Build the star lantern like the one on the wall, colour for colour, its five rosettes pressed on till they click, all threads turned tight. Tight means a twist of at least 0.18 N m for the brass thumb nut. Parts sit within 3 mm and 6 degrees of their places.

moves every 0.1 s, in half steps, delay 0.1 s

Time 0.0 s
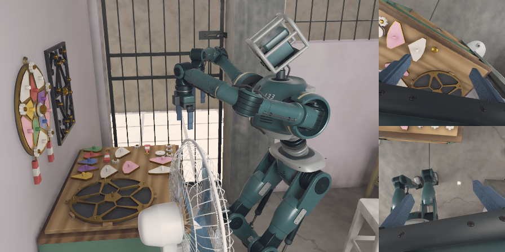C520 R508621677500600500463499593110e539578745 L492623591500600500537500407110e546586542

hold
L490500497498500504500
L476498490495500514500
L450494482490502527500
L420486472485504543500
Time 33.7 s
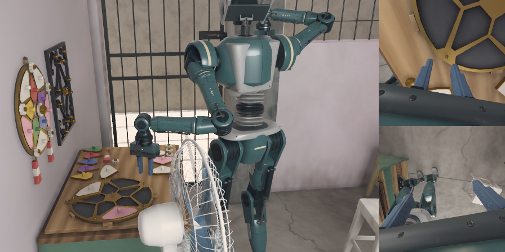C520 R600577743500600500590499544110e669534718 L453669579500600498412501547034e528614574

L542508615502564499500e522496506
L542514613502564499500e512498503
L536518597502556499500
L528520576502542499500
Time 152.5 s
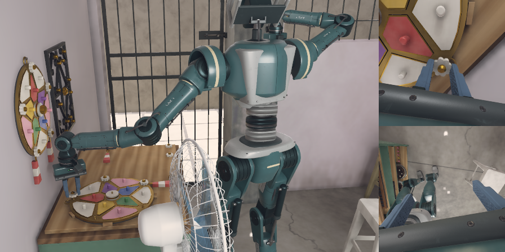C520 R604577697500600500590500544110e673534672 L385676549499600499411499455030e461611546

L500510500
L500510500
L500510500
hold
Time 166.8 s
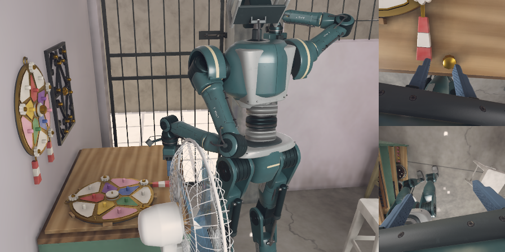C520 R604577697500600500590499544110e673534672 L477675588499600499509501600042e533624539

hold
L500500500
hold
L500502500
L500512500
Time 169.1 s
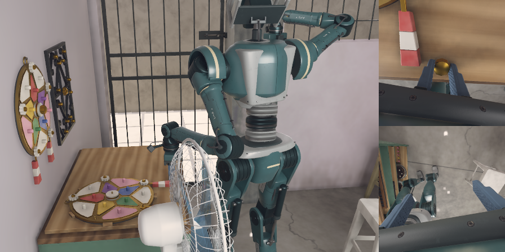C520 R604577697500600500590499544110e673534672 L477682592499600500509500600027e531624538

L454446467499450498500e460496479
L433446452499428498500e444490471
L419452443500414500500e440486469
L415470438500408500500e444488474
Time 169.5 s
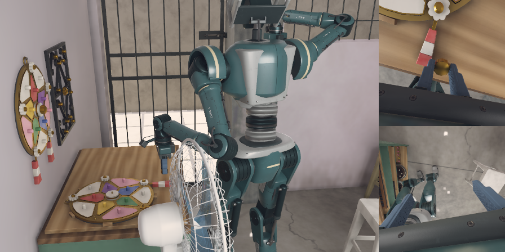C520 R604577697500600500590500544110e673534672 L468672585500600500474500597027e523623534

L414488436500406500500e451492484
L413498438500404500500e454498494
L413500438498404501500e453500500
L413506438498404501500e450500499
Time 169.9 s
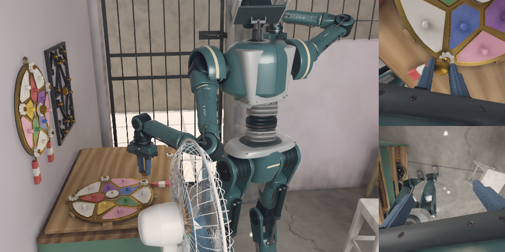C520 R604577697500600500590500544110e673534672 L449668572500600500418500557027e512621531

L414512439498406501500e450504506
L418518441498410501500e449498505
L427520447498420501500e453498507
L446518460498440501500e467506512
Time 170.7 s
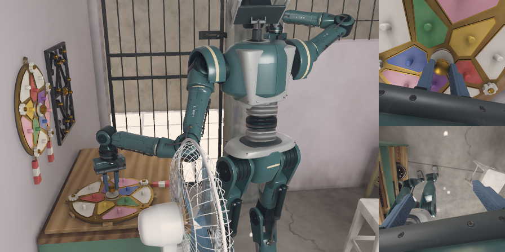C520 R603577697500600500590500544110e673534672 L422673552500600499409499459027e495623534

L501502502500500500500
hold
hold
L500500500
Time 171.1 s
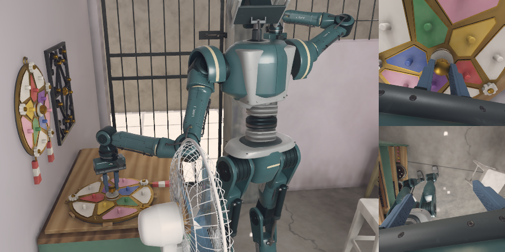C520 R604577697500600500590499544110e673534672 L422673552499600499409499459027e495623534

L500504500
L500508500
L500508500
L500508500
L500508500
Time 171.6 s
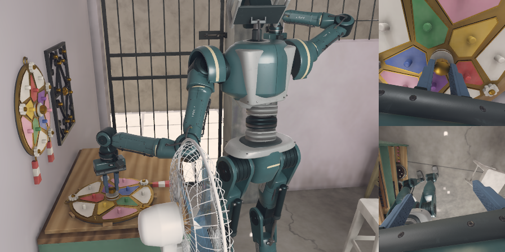C520 R604577697500600500590499544110e673534672 L422674552499600499409499459027e495623534

hold
hold
L500502500500544500506
L500502500499586498500
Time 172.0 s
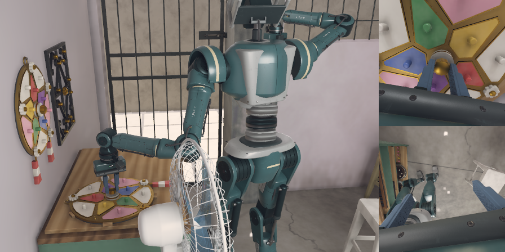C520 R604577697500600500590500544110e673534672 L422675552499600499409499459027e495623534

L500502500499602498500
L500502500499602498500
L500500500500604500500
L500500500502604499500
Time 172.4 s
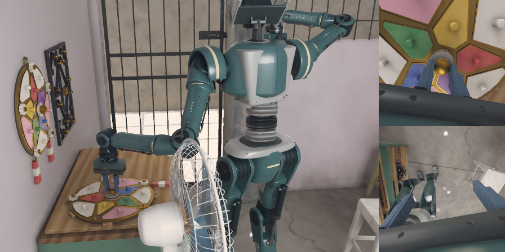C520 R604577697500600500590500544110e673534672 L422675552499600499402500518027e493615527

L500500500499604498500e489476485
L500500500499604498500e495490494
L500500500499604498500e500498500
L500500500499602498500e499496498
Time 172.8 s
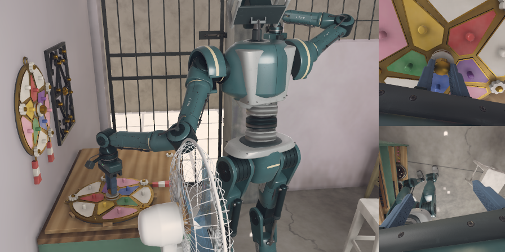C520 R604577697500600500590500544110e673535672 L422675552500600499451501587027e491609523

L500500500499604498500e499498498
L500500500499604498500e501504502
L500500500500604500500e500500500
L500500500500604500500e499496498
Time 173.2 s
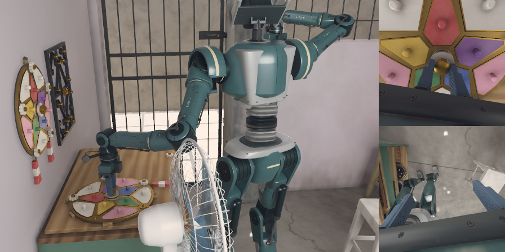C520 R604577697500600500590500544110e673535672 L422675552500600499516501599027e491609523

L500500500499602498500e500498500
L500500500499602498500e500500500
L500500500500604500500e503502500
L500500500500604500500e503502500
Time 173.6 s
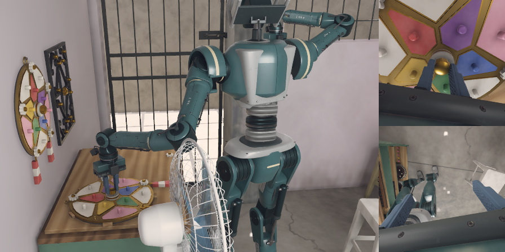C520 R604577697500600500590499544110e673534672 L422675552500600499586501552027e490608523

L500500500499604498500e498496497
L500500500499604498500e499498498
L500500500500604500500e502504503
L500500500500604497500e500498500
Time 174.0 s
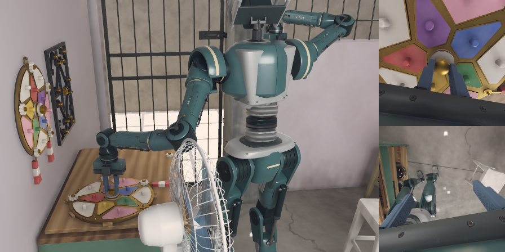C520 R604577697500600500590500544110e673535672 L422675552499600498597500476027e490608523

L500500500500604497500e497500500
L500500500499604498500e499498498
L500500500499604498500e499496498
L500500500499596498500
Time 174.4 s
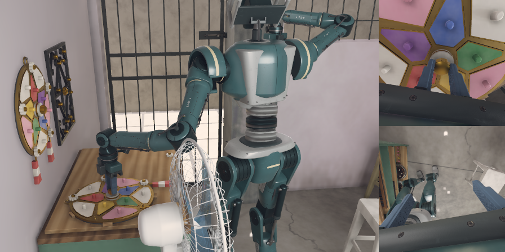C520 R604577697500600500590500544110e673535672 L422675552500600499561499420027e490608523

L500500500499560498500
L500500500500522500500
hold
hold
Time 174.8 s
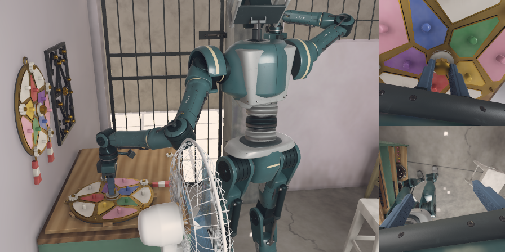C520 R604577697500600500590499544110e673534672 L422675552500600499509499400027e489605521

L500502500500454500510e511524512
L500502500500408500509
L499500498501390502500e520548527
L499500498500390503500
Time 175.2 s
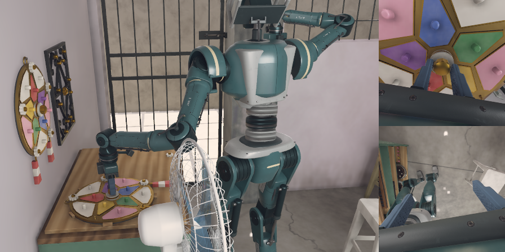C520 R604577697500600500590500544110e673534672 L422676552500600499541499409036e491609524

L500500500500388500500e516546533
L500500500500390500500
L500502500500390500500e514544539
L500500500500390500500e508530529
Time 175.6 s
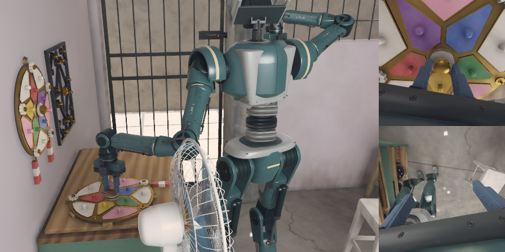C520 R604577697500600500590500544110e673534672 L422675552500600499595500469036e494619530

L501500502500388500500e504512512
L500500500498388501500e502498499
L500500500498390501500e503500500
L500500500501390502500e502500499
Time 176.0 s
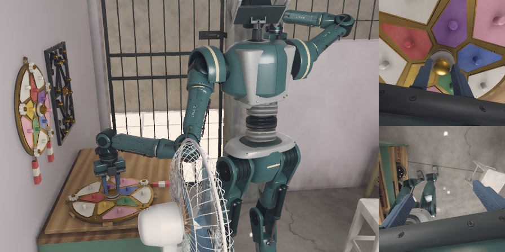C520 R604577697500600500590499544110e673534672 L422676552500600499587501549036e495623534

L500500500501390502500e502502499
L500500500500390500500e500500500
L500500500500390500500e500502503
L500500500500388500500e500498500
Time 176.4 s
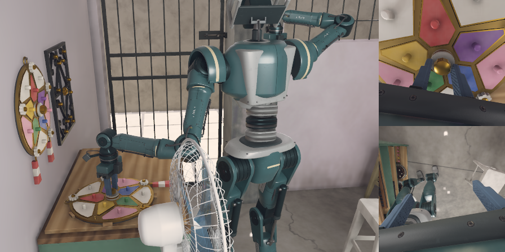C520 R604577697500600500590500544110e673534672 L422675552500600499523501597036e495623534

L500500500500388500500e501502502
L500500500498390501500e500500500
L500500500500390500500e501502502
L500500500501390502500e500500500
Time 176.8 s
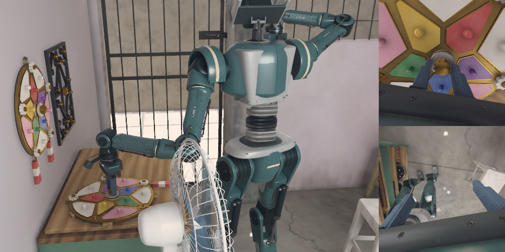C520 R604577697500600500590500544110e673534672 L422676552500600499452501588036e495623535

L500500500501390502500e500498497
L500500500500390500500e499498498
L500500500500388500500e499498498
L500500500500388500500e501502502
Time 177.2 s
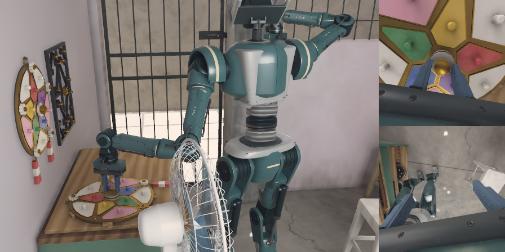C520 R604577697500600500590500544110e673534672 L422675552500600499401500514036e495623534

L500500500500390500500e502506506
L500500500500404500486
L500500500500478500500
L500500500500562500500
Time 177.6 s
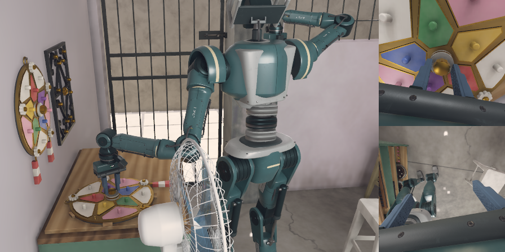C520 R604577697500600500590500544110e673534672 L422675552500600499420499439035e496625536

L500500500500600500500
L500500500500608500500
L500500500499608498500
L500500500499606498500
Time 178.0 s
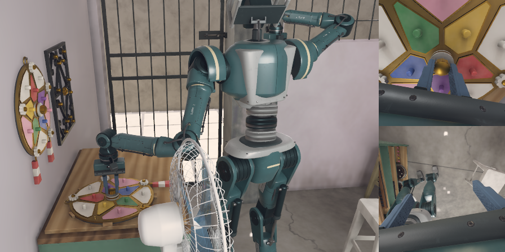C520 R604577697500600500590500544110e673534672 L422676552500600499401499484027e494618529

L500500500500606500500
L500500500500606500500e486464478
L500500500499606498500e493482490
L500500500499608498500e500502500
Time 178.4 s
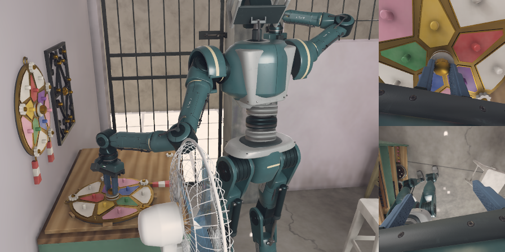C520 R604577697500600500590500544110e673534672 L422676552500600499426500568027e491609523

L500500500499608498500e500500500
L502500499500606500500e500496497
L502500499500606500500e503502500
L502500499499608498500e500500500
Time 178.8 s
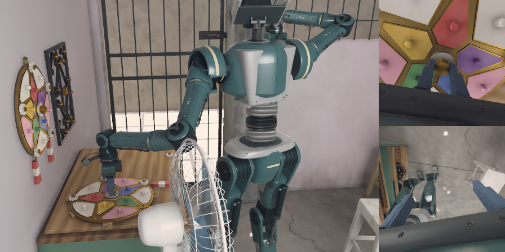C520 R604577697500600500590499544110e673534672 L422676552500600499498501600027e490608523

L502500499499606498500e499498498
L502500499499606498500e501502502
L502500499500608500500e500498500
L502500499500608500500e499496498
